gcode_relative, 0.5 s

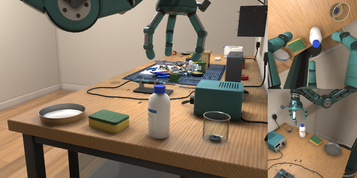R 415 412 200, -5 -4 -100, 39 -92 2, 99, tips 0 -58 152, 50 29 152, -50 29 152. Camera 574 -190 270, -38 89 -25, 92 39 0

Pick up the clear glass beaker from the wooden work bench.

G91 G1 X23.4 Y9.2 Z22.1 A6.5 B-3.2 C-6.3 S98.7
